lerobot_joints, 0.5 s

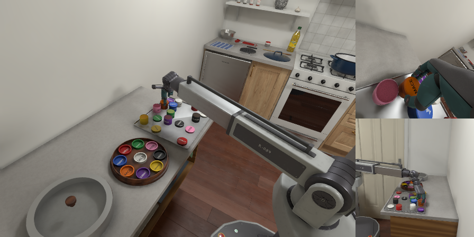R joints 41 91 290 -23 -61 40, 673 -610 914, 0 0 -100, 26 -97 0, 47, tips 15 15 122, 24 76 123, 6 77 123, -8 28 64, -17 31 57. Torso joints 601. Camera 508 419 1565, 5 -80 -60, -99 -13 9
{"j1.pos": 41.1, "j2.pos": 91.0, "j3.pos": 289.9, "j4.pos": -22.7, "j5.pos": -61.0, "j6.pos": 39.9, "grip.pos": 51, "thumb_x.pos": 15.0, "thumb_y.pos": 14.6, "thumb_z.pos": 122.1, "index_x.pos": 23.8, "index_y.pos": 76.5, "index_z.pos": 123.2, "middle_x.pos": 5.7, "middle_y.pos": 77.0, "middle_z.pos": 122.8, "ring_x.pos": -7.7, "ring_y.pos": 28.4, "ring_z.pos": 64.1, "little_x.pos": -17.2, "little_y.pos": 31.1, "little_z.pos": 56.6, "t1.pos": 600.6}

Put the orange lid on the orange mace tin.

{"j1.pos": 41.1, "j2.pos": 91.0, "j3.pos": 290.9, "j4.pos": -22.6, "j5.pos": -60.9, "j6.pos": 39.9, "grip.pos": 56, "thumb_x.pos": 14.9, "thumb_y.pos": 10.8, "thumb_z.pos": 122.3, "index_x.pos": 24.1, "index_y.pos": 79.9, "index_z.pos": 123.0, "middle_x.pos": 5.9, "middle_y.pos": 80.6, "middle_z.pos": 122.8, "ring_x.pos": -7.8, "ring_y.pos": 28.5, "ring_z.pos": 63.8, "little_x.pos": -16.7, "little_y.pos": 31.2, "little_z.pos": 57.3, "t1.pos": 600.5}
